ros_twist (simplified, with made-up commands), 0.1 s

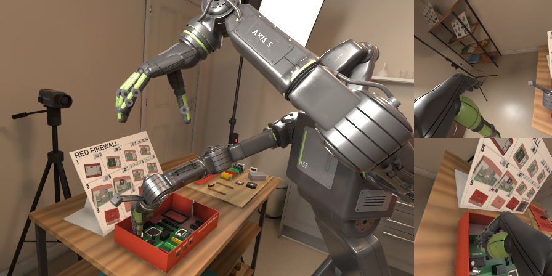R 599 -132 52, -1 0 -100, 28 -96 -1, 0, tips 14 41 125, 23 47 124, 7 50 125, -10 42 58, -22 41 53. L 579 123 477, 0 0 -100, -100 0 0, 96, tips 15 12 123, 21 -106 124, 4 -106 125, -13 -107 122, -28 -104 102. Base. Camera 610 605 568, -26 -93 -25, -97 24 11

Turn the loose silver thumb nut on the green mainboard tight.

right_twist: {linear: {x: -0.004, y: -0.009, z: 0.004}, angular: {x: 0.02, y: -0.01, z: 1.96}}
right_gripper: {position: 0.000}
right_thumb: {thumb_x: 0.000, thumb_y: 0.000, thumb_z: 0.000}
right_index: {index_x: 0.000, index_y: 0.000, index_z: 0.000}
right_middle: {middle_x: 0.000, middle_y: 0.000, middle_z: 0.000}
right_ring: {ring_x: 0.000, ring_y: 0.000, ring_z: 0.000}
right_little: {little_x: 0.000, little_y: 0.000, little_z: 0.000}
left_twist: {linear: {x: -0.004, y: -0.006, z: 0.002}, angular: {x: 0.00, y: 0.00, z: 0.00}}
left_gripper: {position: 0.096}
left_thumb: {thumb_x: 0.000, thumb_y: 0.000, thumb_z: 0.000}
left_index: {index_x: 0.000, index_y: 0.000, index_z: 0.000}
left_middle: {middle_x: 0.000, middle_y: 0.000, middle_z: 0.000}
left_ring: {ring_x: 0.000, ring_y: 0.000, ring_z: 0.000}
left_little: {little_x: 0.000, little_y: 0.000, little_z: 0.000}
cmd_vel: {linear: {x: 0.000, y: 0.000}, angular: {z: 0.00}}
